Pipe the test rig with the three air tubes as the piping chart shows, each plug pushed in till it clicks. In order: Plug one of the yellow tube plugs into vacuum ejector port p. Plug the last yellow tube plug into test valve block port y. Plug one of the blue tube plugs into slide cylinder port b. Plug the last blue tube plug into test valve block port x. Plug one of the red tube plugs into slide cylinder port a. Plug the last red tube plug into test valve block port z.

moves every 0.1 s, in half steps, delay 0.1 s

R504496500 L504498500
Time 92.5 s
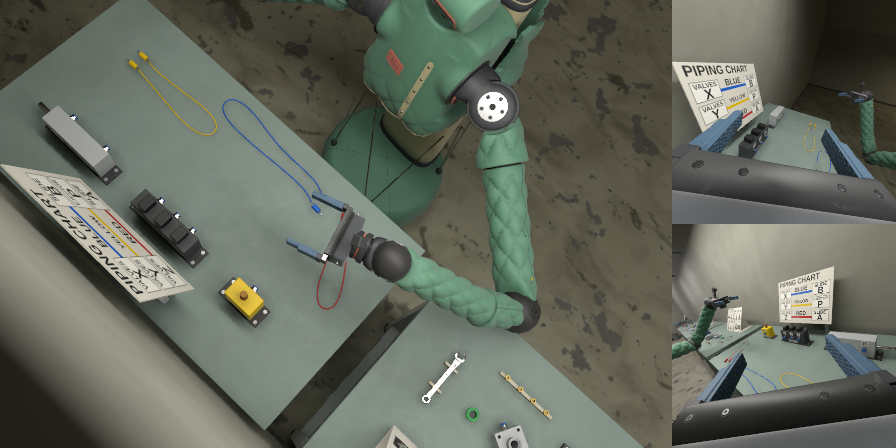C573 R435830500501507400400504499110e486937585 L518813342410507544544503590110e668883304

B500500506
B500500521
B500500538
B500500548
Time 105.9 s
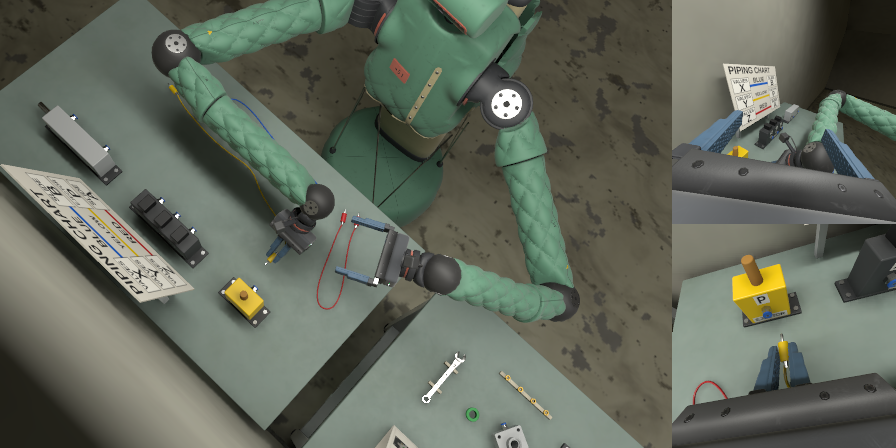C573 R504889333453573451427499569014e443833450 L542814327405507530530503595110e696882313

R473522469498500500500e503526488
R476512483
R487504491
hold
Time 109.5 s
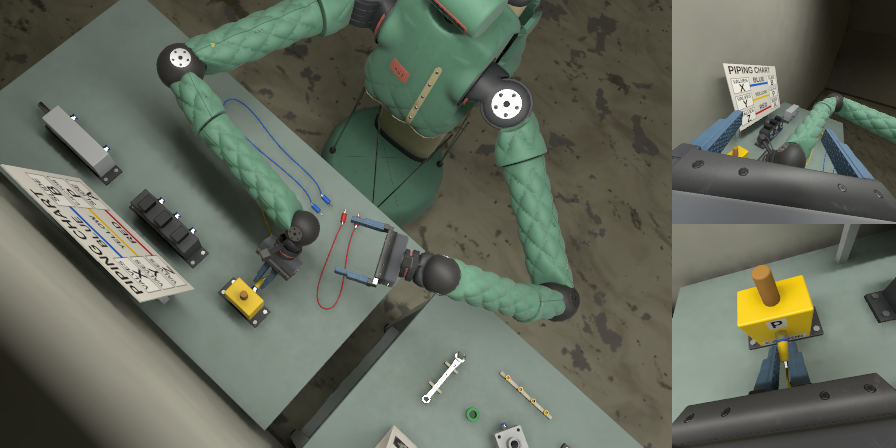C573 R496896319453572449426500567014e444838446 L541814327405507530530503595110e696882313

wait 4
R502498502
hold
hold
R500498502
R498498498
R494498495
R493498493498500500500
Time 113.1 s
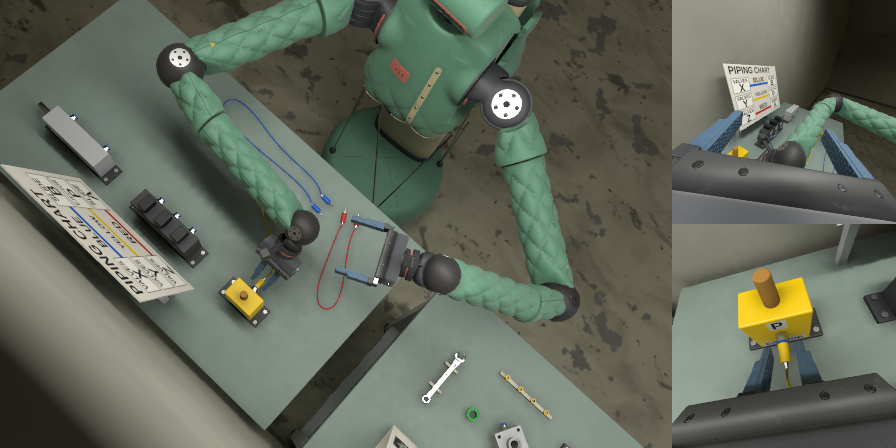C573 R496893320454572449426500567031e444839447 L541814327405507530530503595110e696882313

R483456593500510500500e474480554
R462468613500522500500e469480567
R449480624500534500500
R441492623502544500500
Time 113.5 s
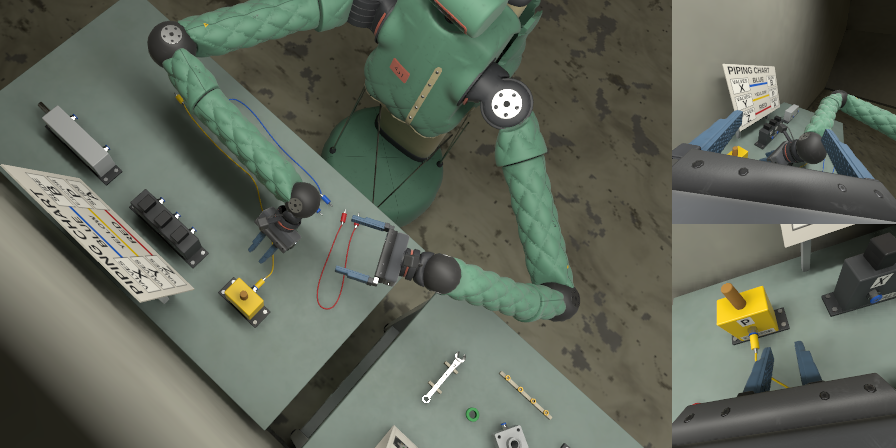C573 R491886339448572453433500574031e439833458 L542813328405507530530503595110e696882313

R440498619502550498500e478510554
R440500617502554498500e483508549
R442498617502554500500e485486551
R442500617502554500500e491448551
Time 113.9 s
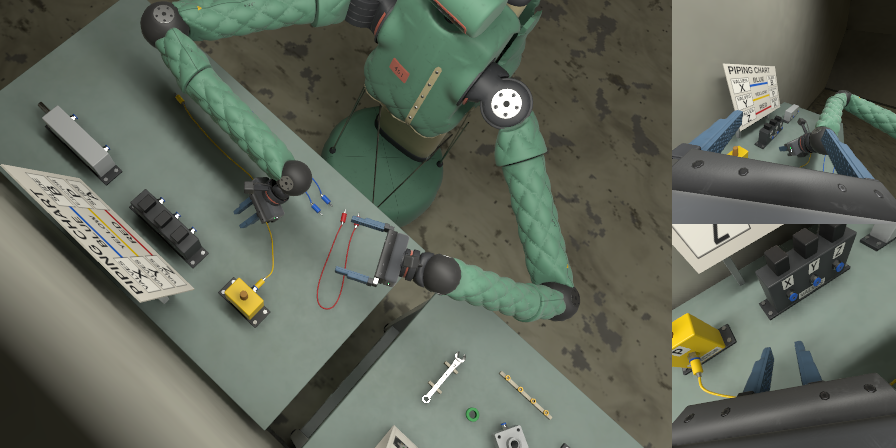C573 R478886366435573477466500594031e433833474 L542814328405507530530503595110e696882313

R442498621500556500500e496416556
R444498619500554498500e502412557
R444498619502556498500e506410557
R444498617502554498500e513414554
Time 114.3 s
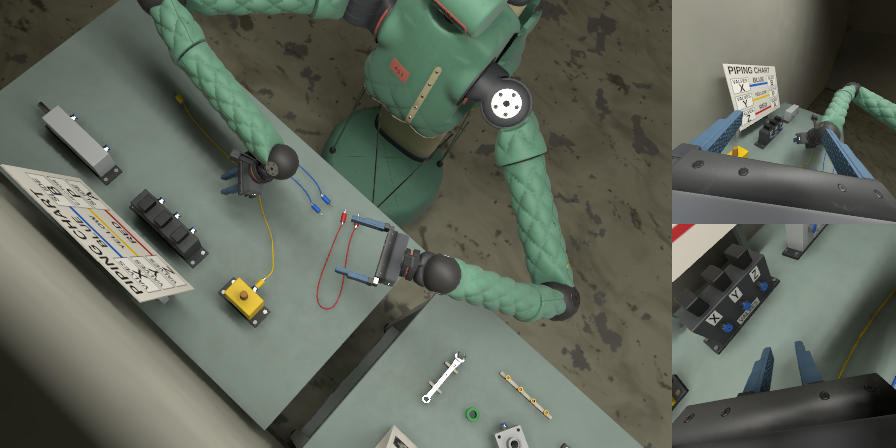C573 R468886387432573498499501600031e432819485 L542814328405507530530503595110e696882313

R444498619500556498500e508436563
R448498617500554498500e497480572
R446500619500556498500e488512581
R448502615500554498500e488526583
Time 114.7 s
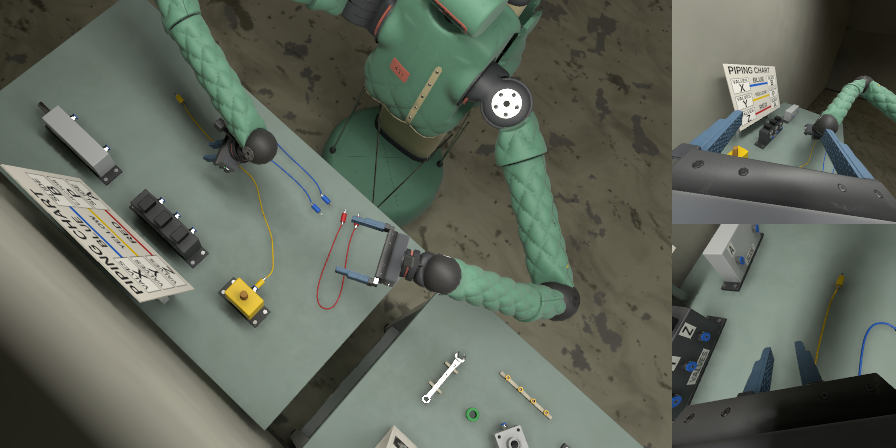C573 R455886413438574527540501591031e432808505 L542814328405507530530503595110e696882313

R448502617500554500500e489530587
R448506619502550500500e493534594
R448510619502544500500e496538602
R449520611500534500500e500544600
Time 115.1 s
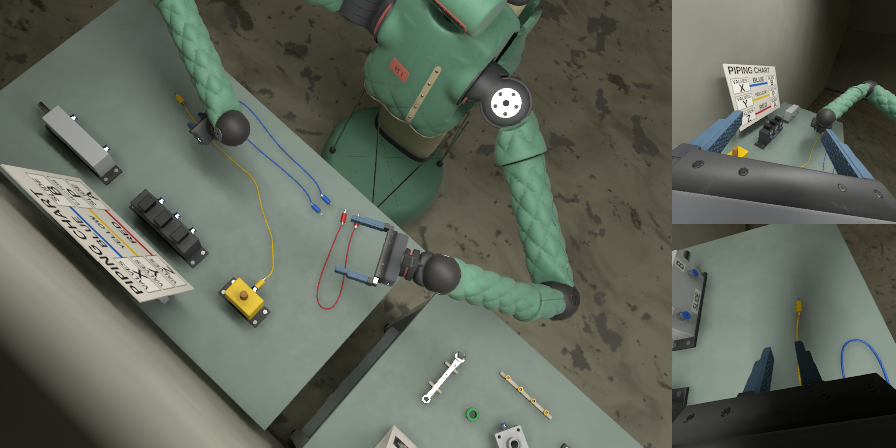C573 R446887434450574545567500574031e431812521 L541814328405507530530503595110e696882313

R454528594500522500500e504540583
R465536567500512500500
R478538542500506500500
R490532521
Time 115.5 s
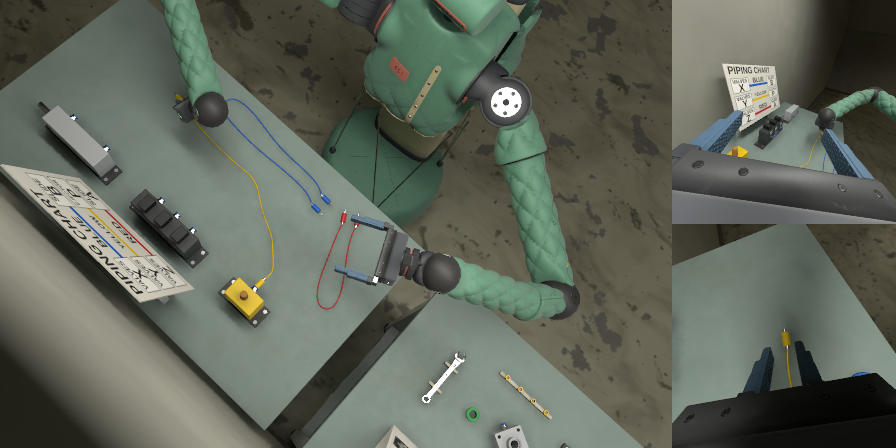C573 R437894451457575551577500564031e431820541 L541813328405507530530503595110e696882313

R495520510
hold
hold
hold
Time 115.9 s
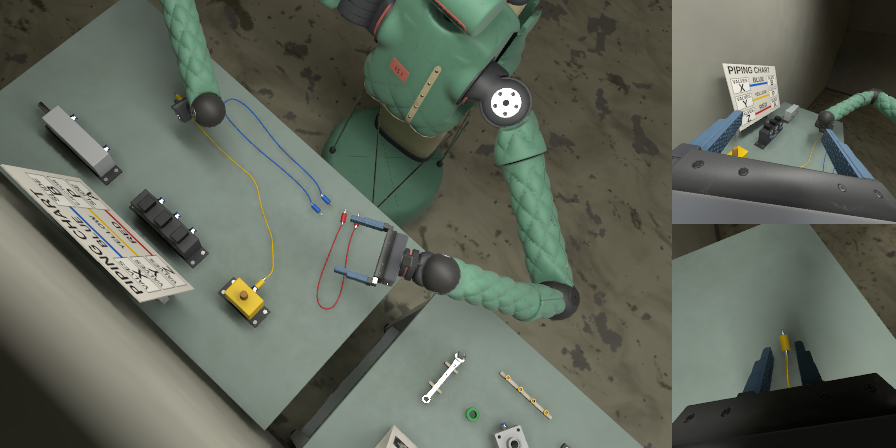C573 R436898453457574551577500564031e431823543 L541814328405507530530503595110e696882313

hold
R502498500
R504498498
hold
hold
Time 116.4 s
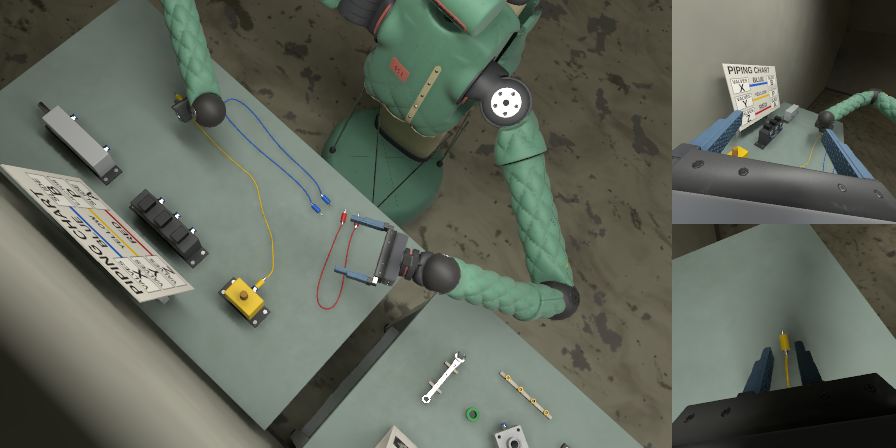C573 R436898452457574551577500564031e431823543 L541814328405507530530503595110e696882313

hold
R497506508
R491516511
R488526517
R488528517
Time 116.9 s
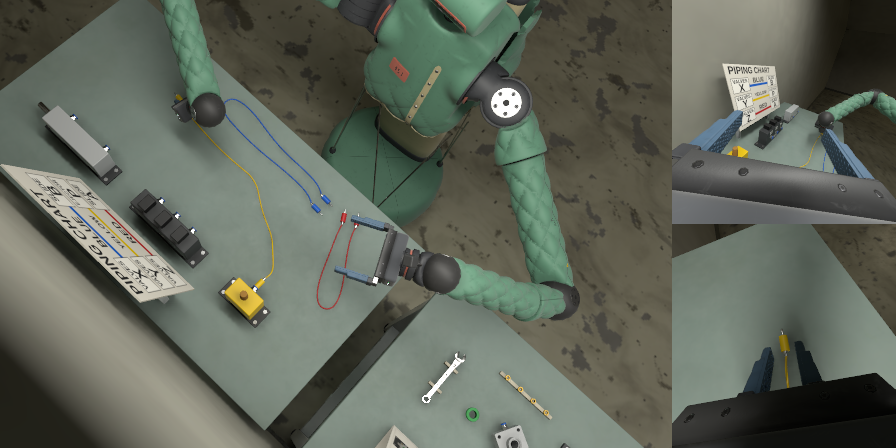C573 R435900453457574551577500564031e431824544 L541814328405507530530503595110e696882313

R490526515
R493518511
R495510508
R498504504
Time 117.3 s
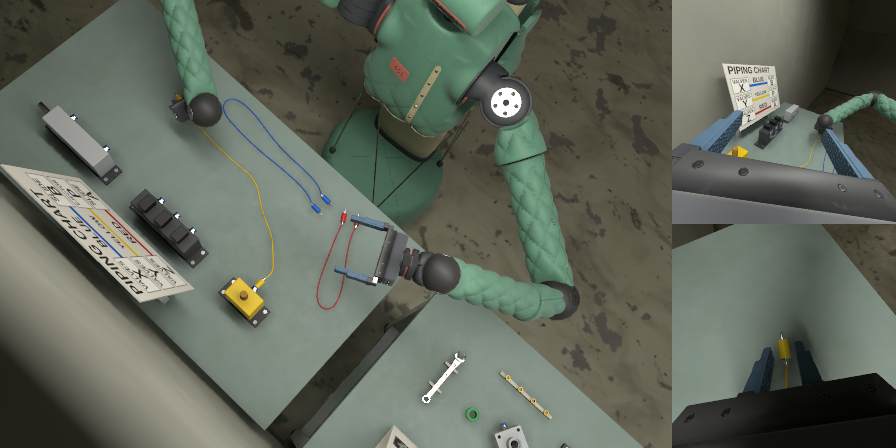C573 R433906456457574551577500564031e431827546 L541814328405507530530503595110e696882313

hold
hold
hold
R502496502500500500469
Re497494486
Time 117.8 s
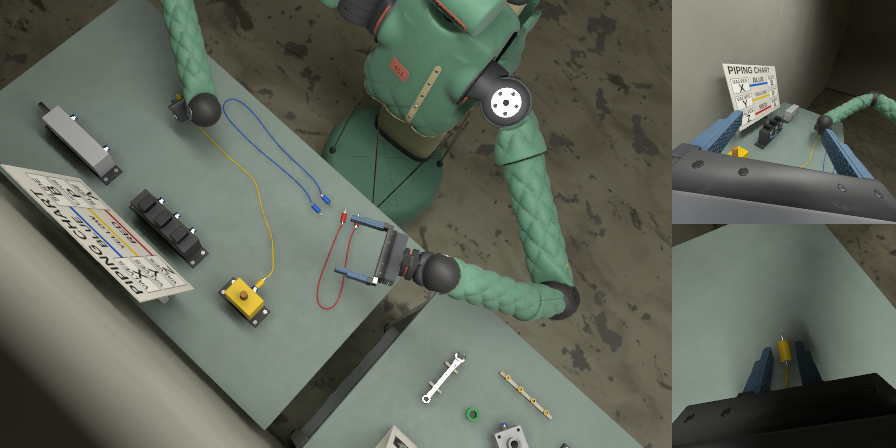C573 R432907457457574551577500564031e432828547 L541814328405507530530503595110e696882313

hold
hold
hold
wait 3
R505476492
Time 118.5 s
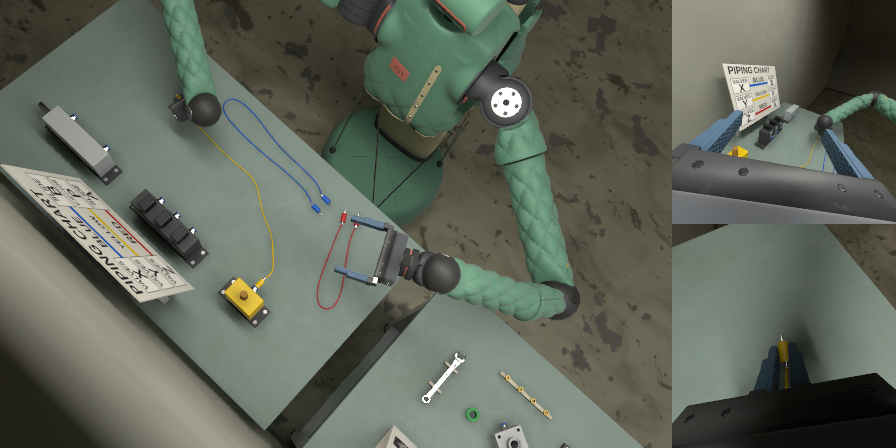C573 R432907457457574551577500564013e432827547 L541814328405507530530503595110e696882313

R506452482500496500500
R508432461500486500500e497466466
R512428445500472500500e499456454
R517440431500458502500
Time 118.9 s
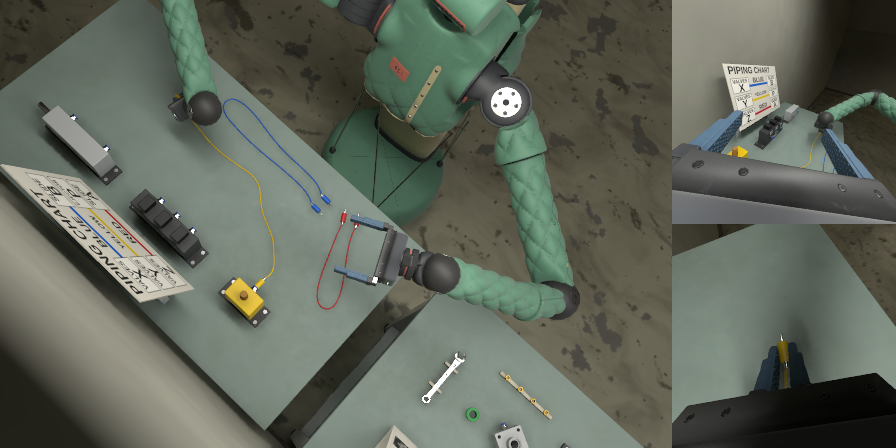C573 R433899453455575549574500567013e432824545 L541814328405507530530503595110e696882313

R518454423500446502500
R518474421500442500500
R520484418500440500500e497476451
R520492418500440500500e499478454
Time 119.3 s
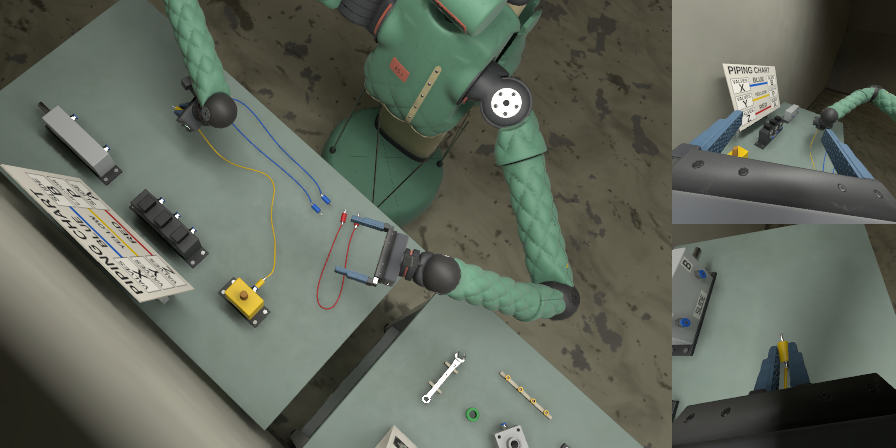C573 R437889435439574528542500591013e431815535 L541814328405507530530503595110e696882313

R522496418500442500500e498482458
R524498418498442500500e497492466
R527496416498440500500e497494470
R527496416498438500500e499496474
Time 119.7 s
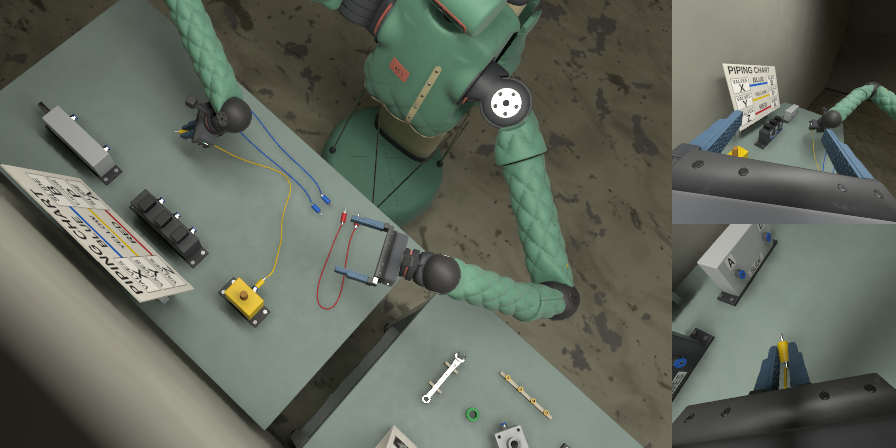C573 R441889420433574505507499600013e431813529 L541814328405507530530503595110e696882313

R527496416498440500500e498496476
R526498418498442500500e498500478
R529498416500440500500e496502479
R527500414500440500500e496504476
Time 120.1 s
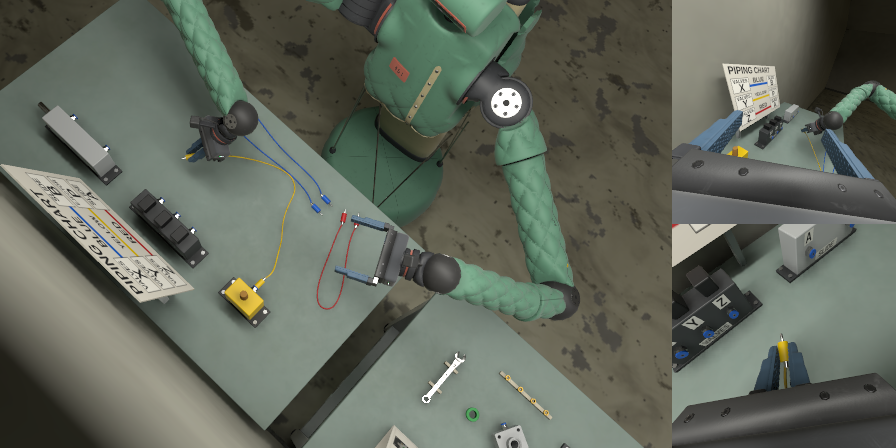C573 R446888402437574477465499594013e431811525 L541814328405507530530503595110e696882313

R525502412498442498500e497502472
R515516413498454498500e496504455
R500526418498468498500e493510447
R484530438498482500500e495516449
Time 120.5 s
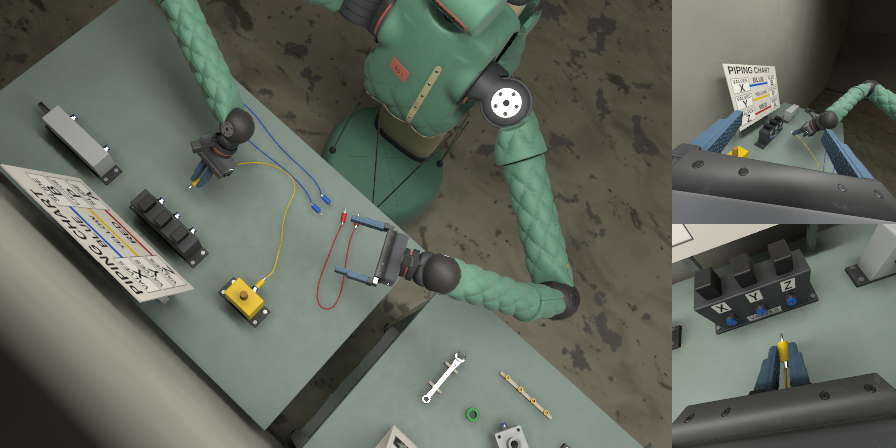C573 R451890384451574455432499573013e431811520 L541814328405507530530503595110e696882313

R476526457e496514457
R476516477
R485506488
hold
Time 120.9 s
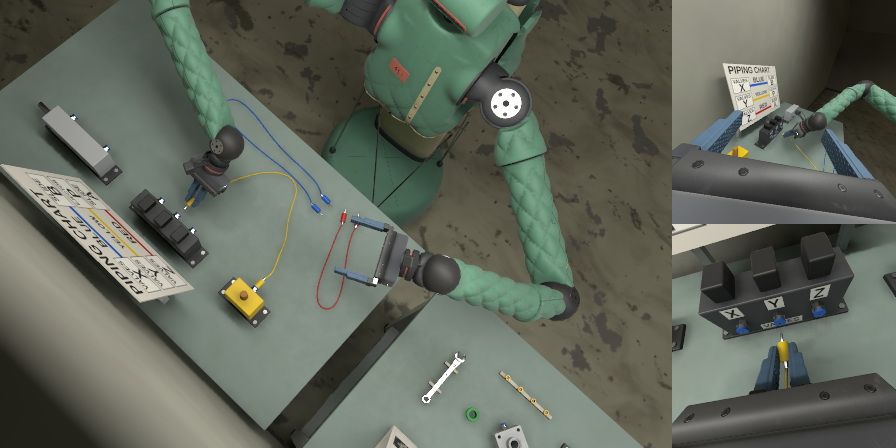C573 R447895373454574451426500567013e430813513 L541814328405507530530503595110e696882313

R498498500
hold
hold
hold
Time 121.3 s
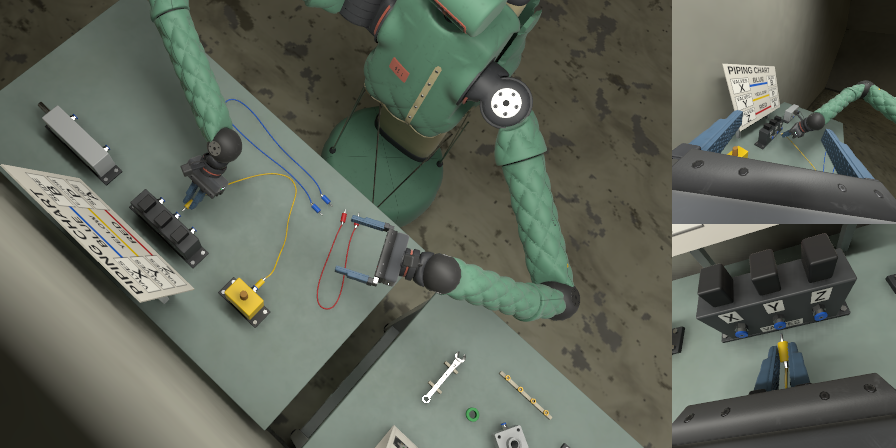C573 R446896372455574450426500567013e430813512 L541814328405507530530503595110e696882313

hold
R500496504
hold
R500498504
hold
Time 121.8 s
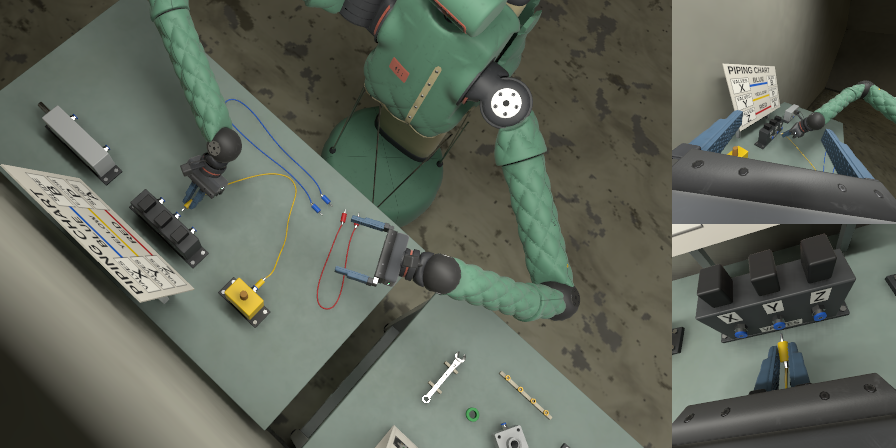C573 R446896372454574450426500567013e430813512 L541814328405507530530503595110e696882313

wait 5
R500496500
R496498496498498502500
R495498493
R493498493
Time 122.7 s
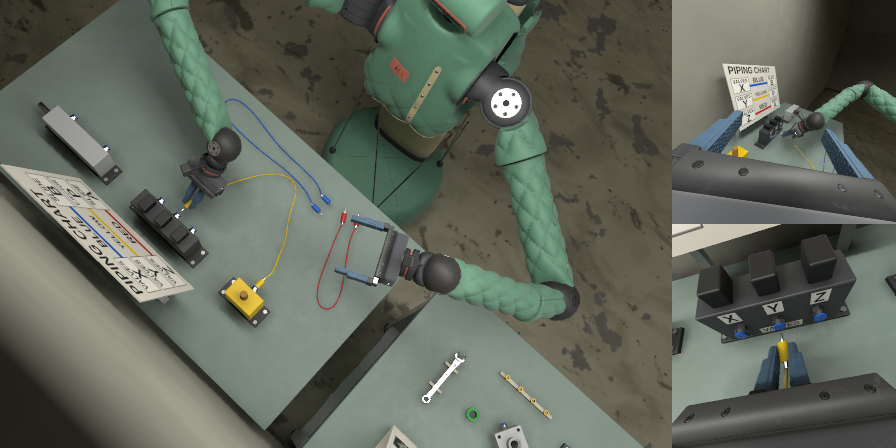C573 R445896372454573450426500567013e430814512 L541814328405507530530503595110e696882313

R493496493
R493496493
R493496493
R493498493
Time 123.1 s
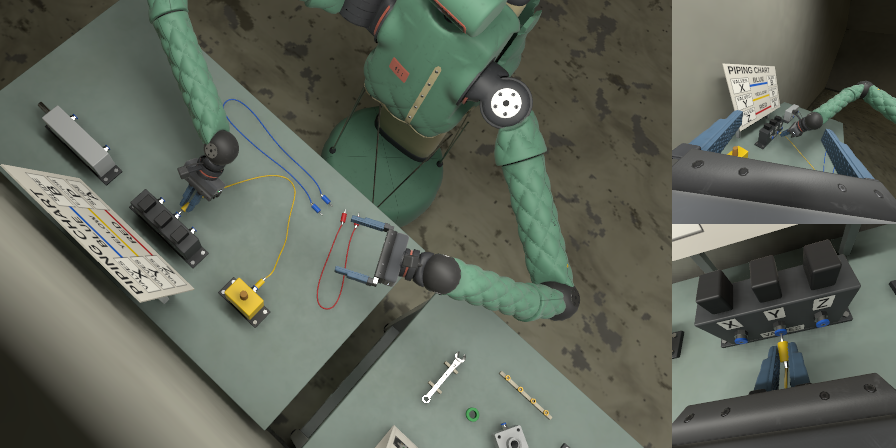C573 R444896370454573449426500567013e430814511 L541814328405507530530503595110e696882313

R491496493
R491496491
R491498491498500502500
R489498491e502498478
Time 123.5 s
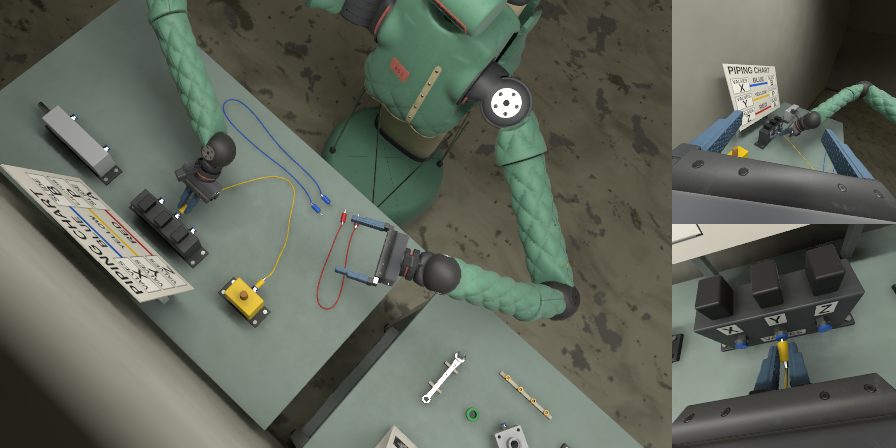C573 R443896369455574450426500567013e430814510 L541814328405507530530503595110e696882313

R487498489e502496478
R487498489e500502482
R491498491
R500498502
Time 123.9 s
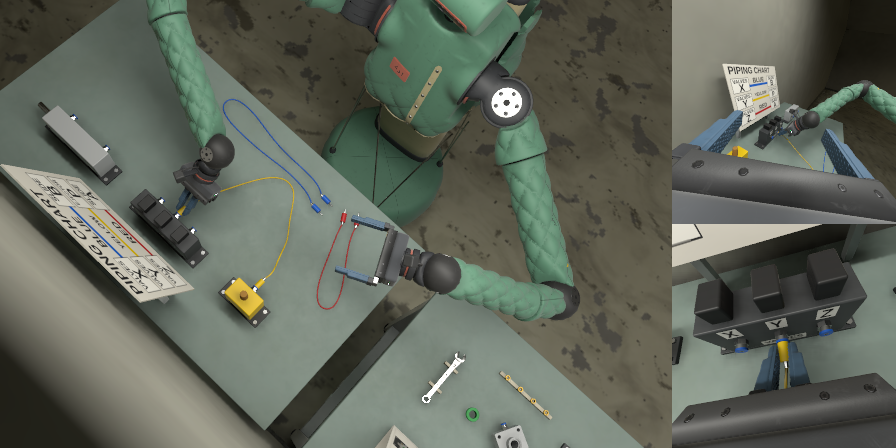C573 R442896368455574450426500567013e430813509 L542814328405507530530503595110e696882313

R500498502498500502500
hold
hold
hold
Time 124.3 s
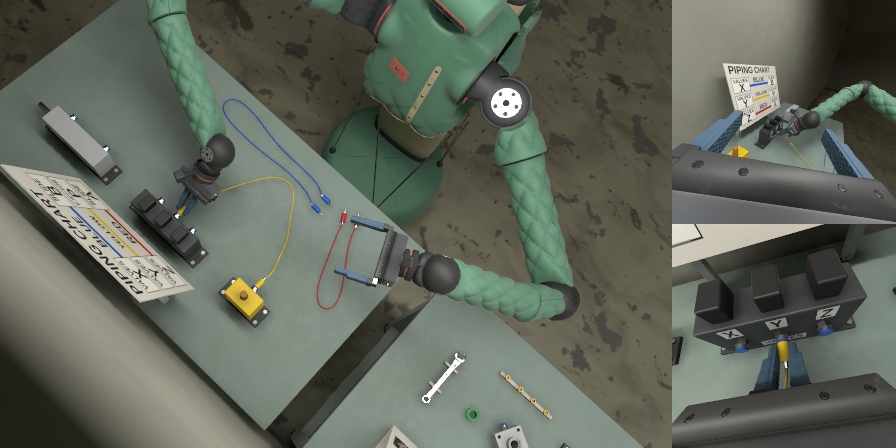C573 R442896368454573450426500567013e430814509 L541814328405507530530503595110e696882313

hold
hold
R502496502
hold
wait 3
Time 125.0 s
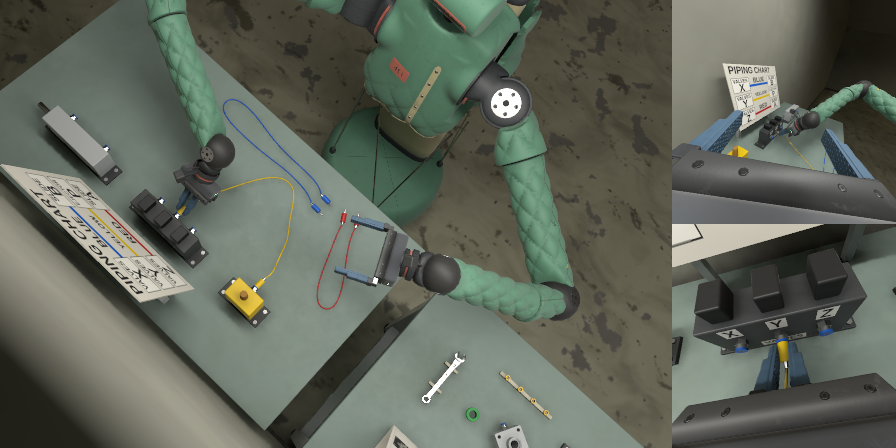C573 R442896368454573450426500567013e430814509 L541814328405507530530503595110e696882313

hold
R498496498
R494496495
R493496493
R491498491
R489498491
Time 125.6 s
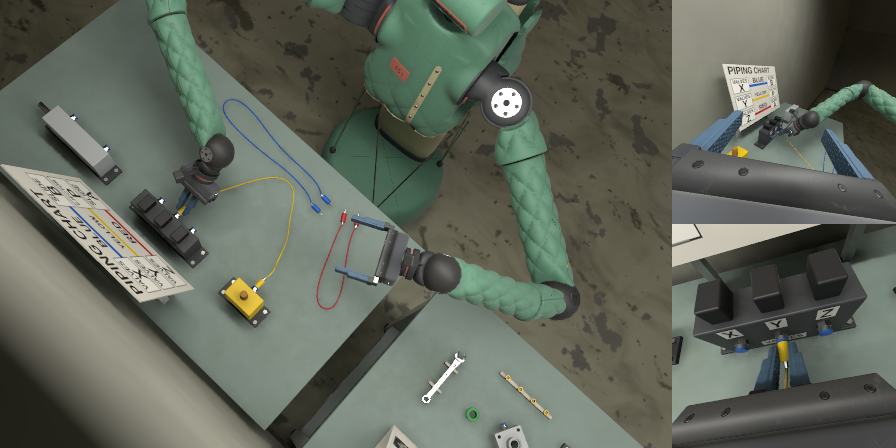C573 R442896368455574450426500567013e430814509 L542813328405507530530503595110e696882313

R487498489
R487498487
R500498500498500502500
hold
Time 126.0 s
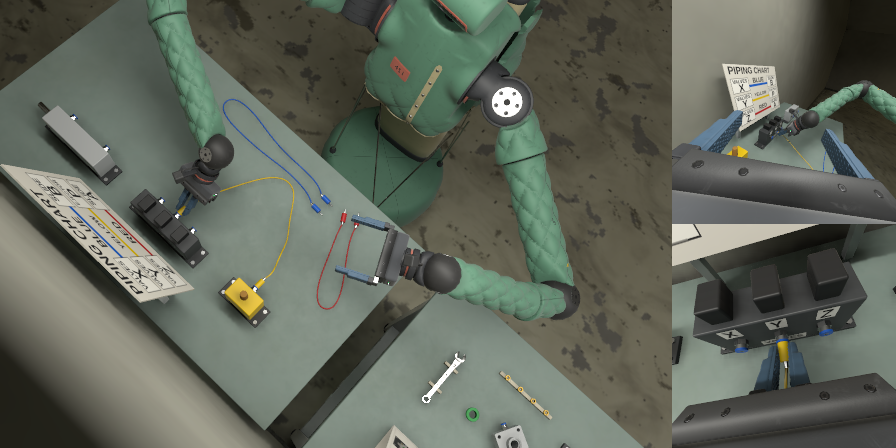C573 R442896368455575451426500567013e430814509 L542813328405507530530503595110e696882313

hold
hold
hold
hold
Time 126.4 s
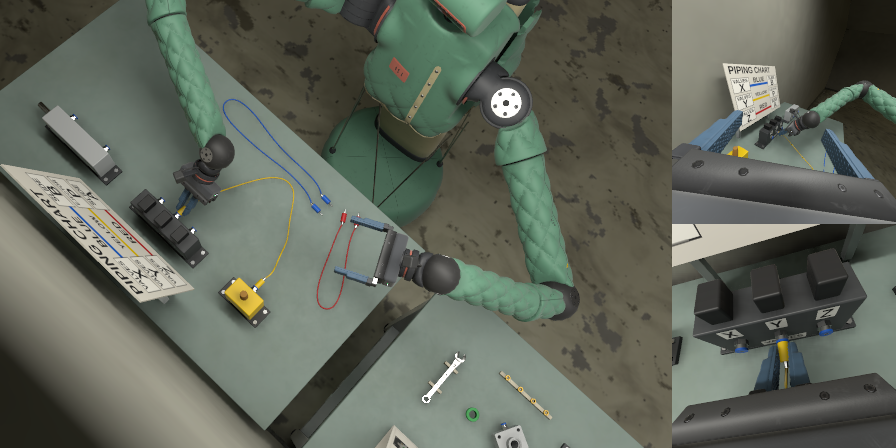C573 R442896368455574450426499567013e430814509 L541814328405507530530503595110e696882313

R500498500496500502500
hold
hold
hold
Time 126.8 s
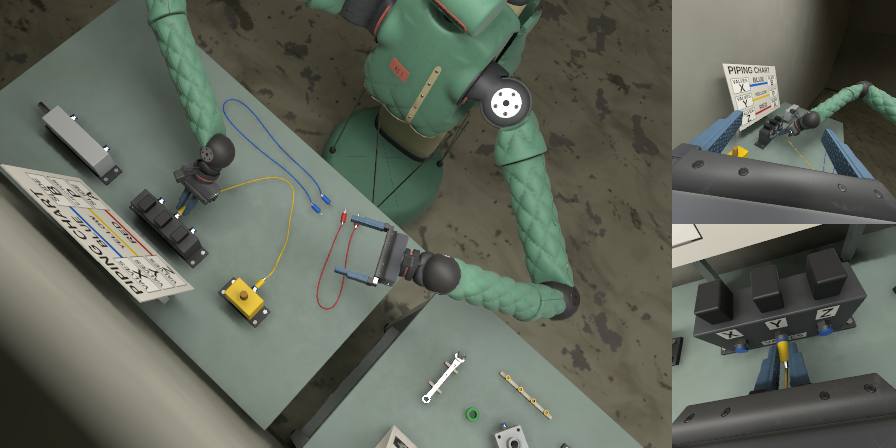C573 R442896368454573449426500567013e430815510 L541814328405507530530503595110e696882313

R502496502
hold
hold
R502496502500500500500
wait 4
R502496502498500500518
hold
hold
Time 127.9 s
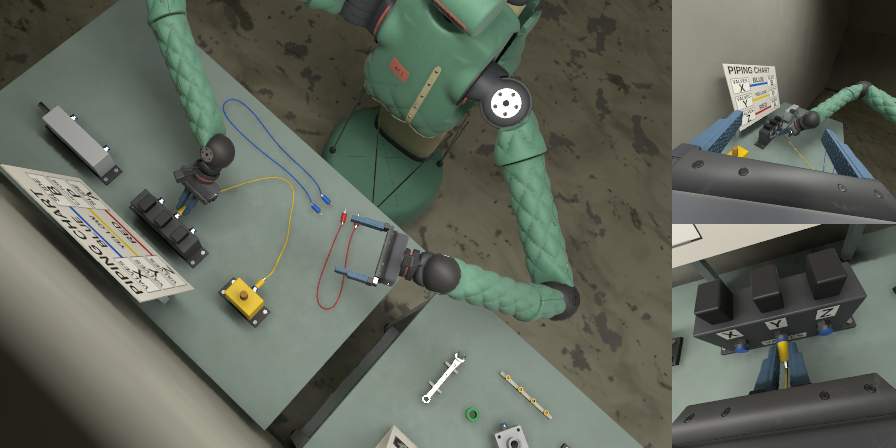C573 R442896368454573450426500567013e430815510 L541814328405507530530503595110e696882313

hold
hold
hold
R511480513
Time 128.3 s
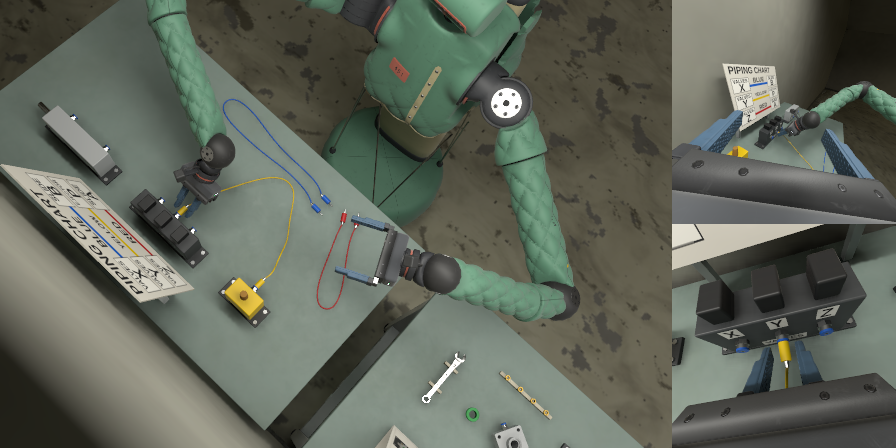C573 R442896368454573449426501567031e430815510 L541814328405507530530503595110e696882313

R528462523500498502500
R559454528500488502500e505482515
R586458529500478500500e504482517
R598470524502462500500e504488519
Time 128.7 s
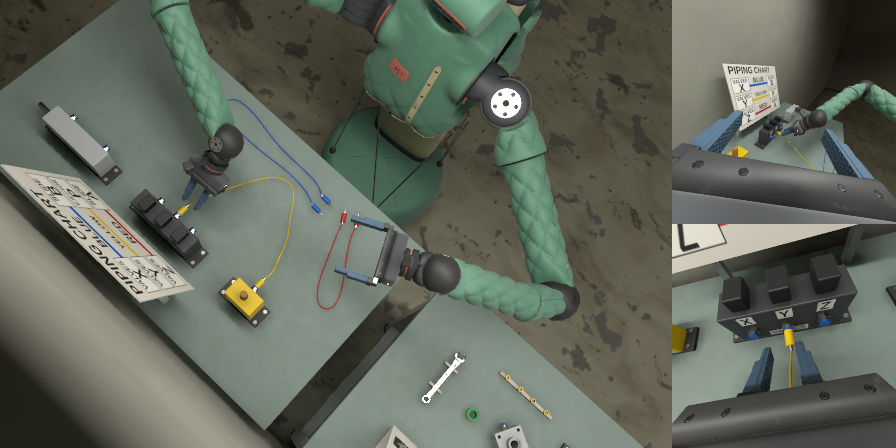C573 R453888373458573446421500561031e431811515 L541814328405507530530503595110e696882313

R599482516502450500500e502494520
R599492512500442498500e502498520
R599494512500440498500
R597496514500440498500
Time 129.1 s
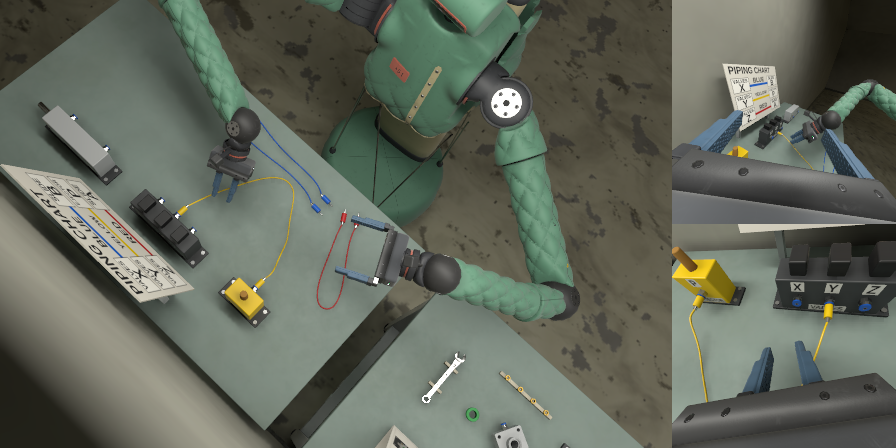C573 R471886375478573436405500532031e431810520 L541814328405507530530503595110e696882313

R601498514502438498500e504490496
R601500512500440500500
R603500512500438500500e498506484
R599502514500440498500e496510478
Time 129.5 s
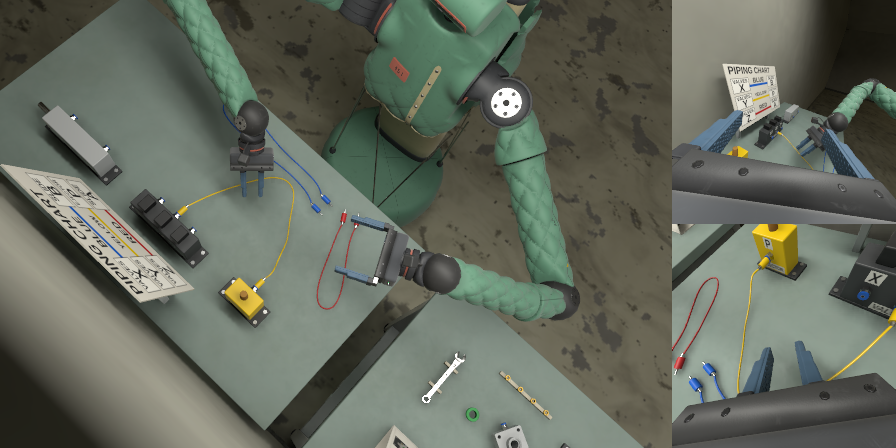C573 R491886378506574433400499490031e432808522 L541814328405507530530503595110e696882313

R599502516500440498500
R601506516500438500500
R601512514502440500500
R601520512502448498500
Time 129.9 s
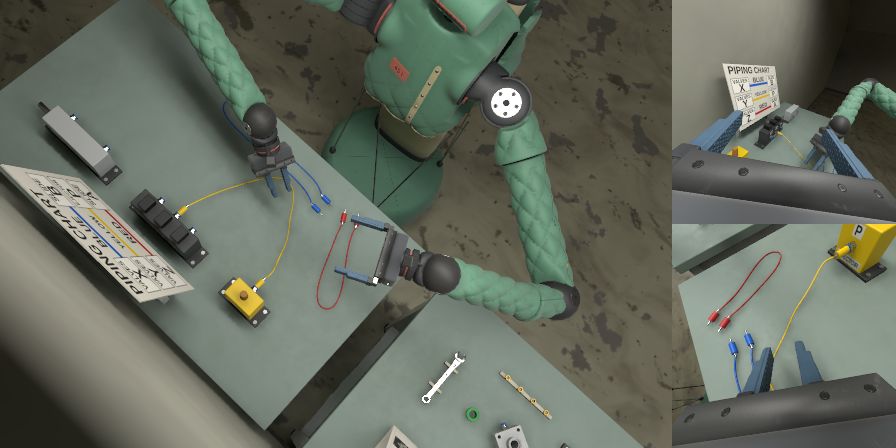C573 R511887381533574442414499450031e432808517 L541814328405507530530503595110e696882313

R594528507500460498500e498520423
R570538503500476500500e497518431
R542538498500490500500e500516444
R520530498e498516464
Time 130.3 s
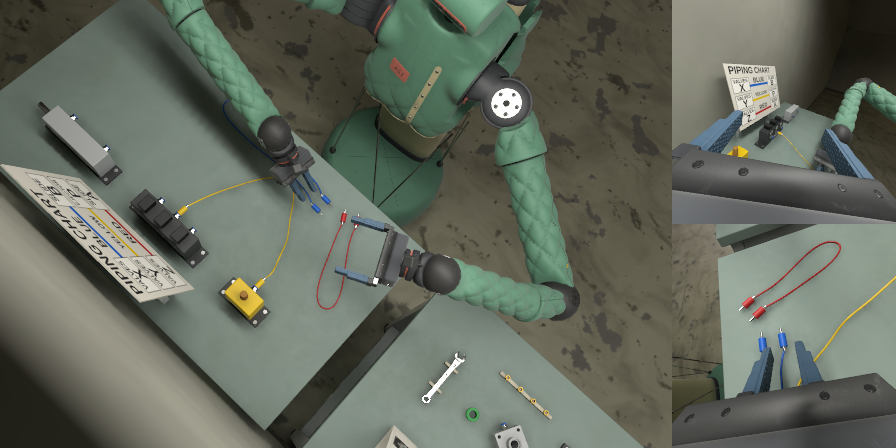C573 R528894381546575452428500431031e431810504 L541814328405507530530503595110e696882313

R508518499e501512474
R504508500e497510486
R502502502e499508490
Re499508494
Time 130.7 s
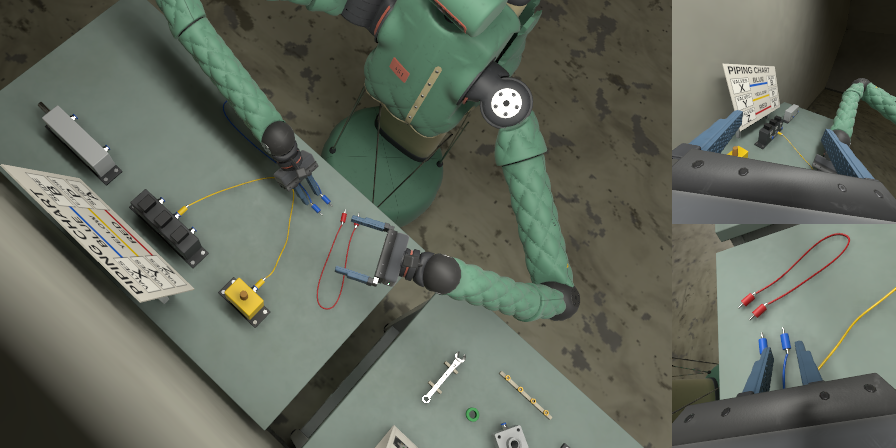C573 R530898381546575452428500430031e431811499 L542814328405507530530503595110e696882313

hold
R502500502
R504508496
R509518491
R514526485
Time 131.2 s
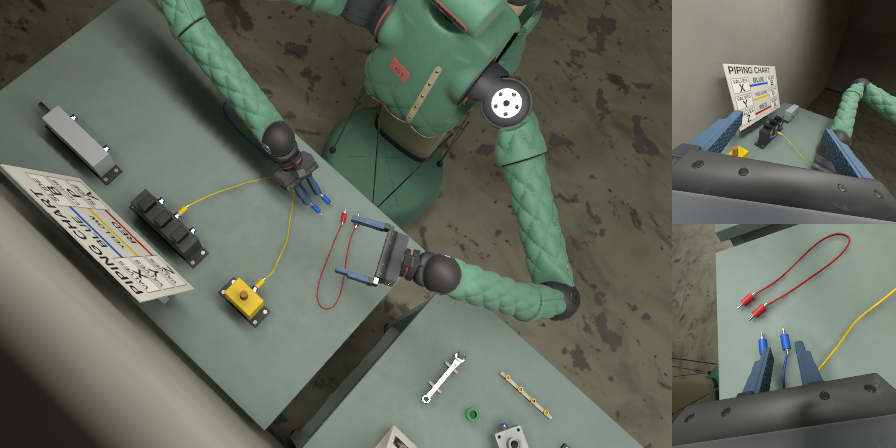C573 R530899380546575452428500430031e432812497 L542814328405507530530503595110e696882313

R516528485e502512456
R515526489498498500500e504512460
R511520493
R506512497
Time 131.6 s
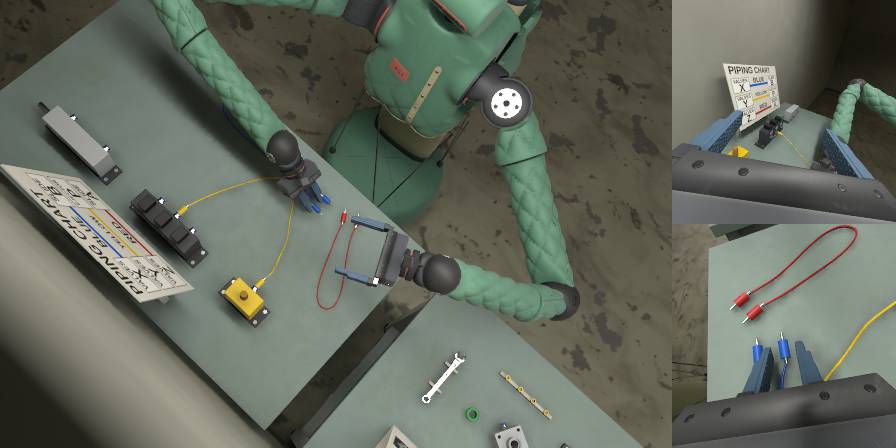C573 R533905377547574452429500430031e432813491 L542814327405507530530503595110e696882313

hold
R502500502
hold
hold
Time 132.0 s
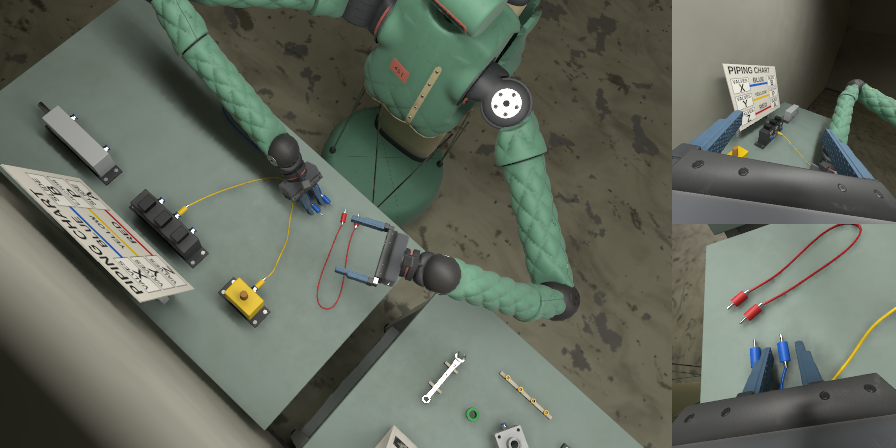C573 R534907376547574452429500430031e432814489 L542814328405507530530503595110e696882313

hold
R500498502500500500469
hold
hold
hold
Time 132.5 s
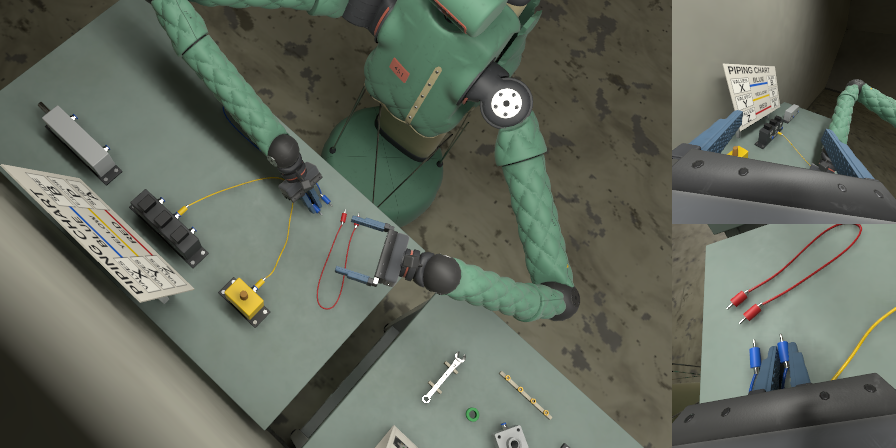C573 R534907376547574452429500430014e432814489 L542814328405507530530503595110e696882313

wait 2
R493476507
R481450512500502500500
R460430520500504500500e496480562
R439424530500508500500e493488588
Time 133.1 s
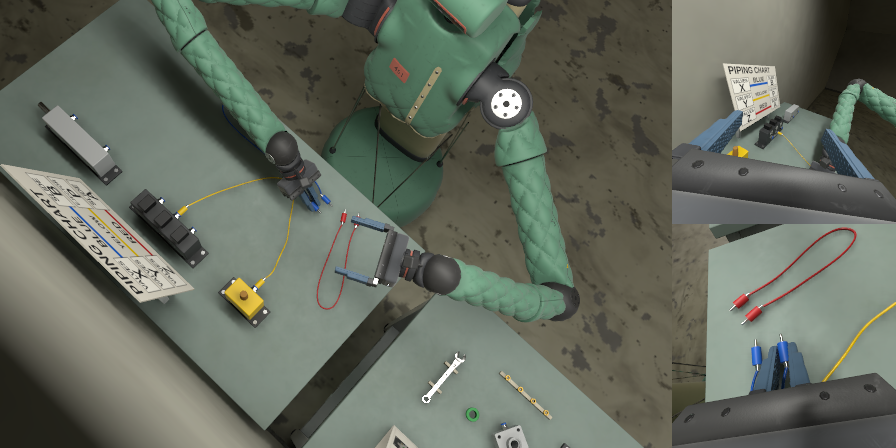C573 R532902377547574452428500430013e432812493 L541814327405507530530503595110e696882313

R413436544500514500500e490504618
R394460552500522500500e493518628
R380480556500532500500e499526633
R380492554500536500500e501540627
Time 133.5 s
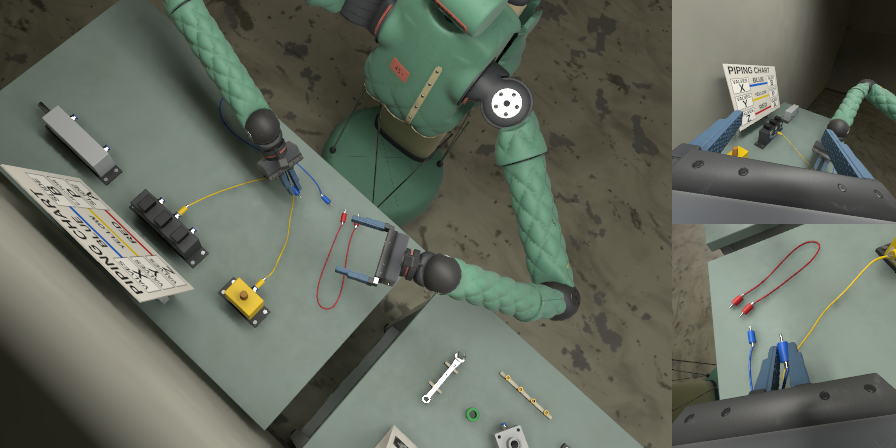C573 R515890385542574448422500438013e431811518 L542814328405507530530503595110e696882313

R380498556500540500500e503566629
R378498556500540500500e510566622
R376498556500542500500e519548608
R380496554500540502500e522540597
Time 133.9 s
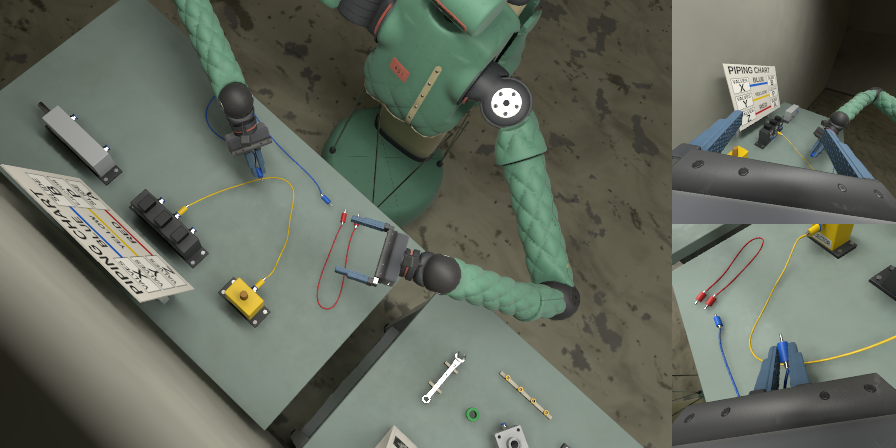C573 R490889396527574438408501461013e432822546 L541814328405507530530503595110e696882313

R378496556500542502500e525546593
R380496556500542502500e526540581
R380498556500542500500e527536571
R378496558500542500500e528536565
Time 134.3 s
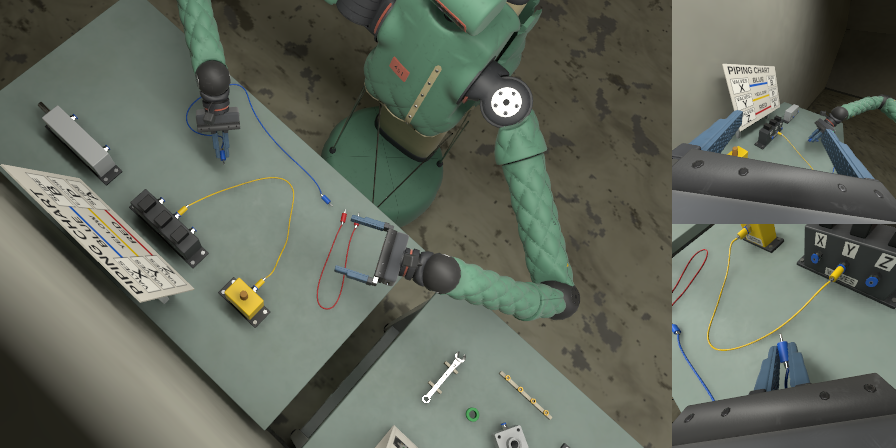C573 R464889407507574433401500489013e438832567 L541813328405507530530503595110e696882313

R378496558500540502500e526534557
R378496558500540502500
R380494556500542502500
R380494558500542502500
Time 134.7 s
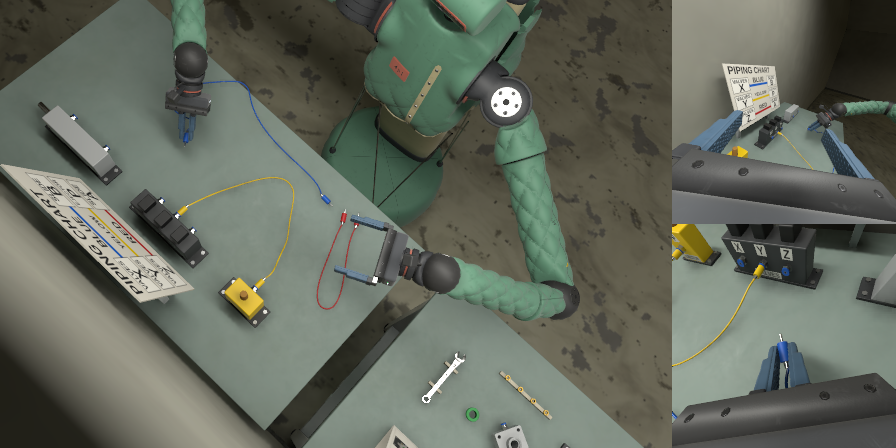C573 R439889419488573433402500518013e445840582 L541814328405507530530503595110e696882313

R377496560500542502500
R379496560500540502500
R379494560500540500500
R382494558500538500500
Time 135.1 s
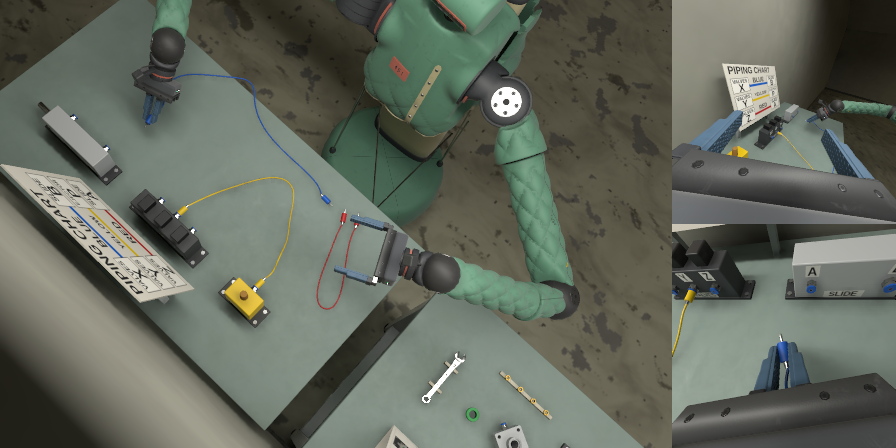C573 R413889432469573439411500546013e450846590 L541814328405507530530503595110e696882313

R382496556500532502500
R380500554502528502500
R388512537502518502500
R404524512500510502500
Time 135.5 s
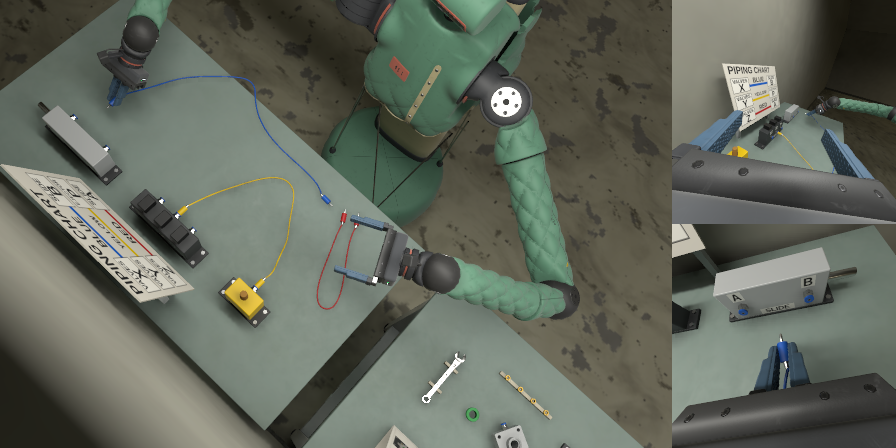C573 R388889444456573448424501565013e451847592 L541814328405507530530503595110e696882313

R433528487
R459524472500502502500
R481512474
R492502483
